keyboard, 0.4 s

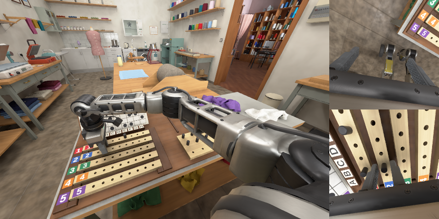R -255 392 304, 0 100 -1, 36 -1 -93, 28. L -357 255 14, 0 100 0, 81 0 59, 110. Base. Head -36 33. Camera 438, 0 55 84, 100 0 0

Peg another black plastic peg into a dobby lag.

R> d48 r28 w6
